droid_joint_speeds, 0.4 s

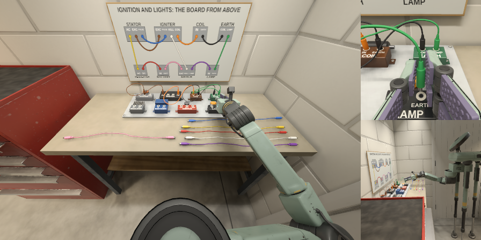R joints 92 72 -74 127 -135 51 38, 784 -208 89, 96 0 -29, 0 -100 0, 11. Torso joints 486. Base. Head 0 43. Camera 239 0 441, 73 0 -68, 0 -100 0

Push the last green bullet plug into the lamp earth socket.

[0.02, -0.04, -0.06, 0.00, -0.03, -0.01, -0.03, 0.93, 0.000, 0.000, 0.000, 0.000, 0.00, 0.00]
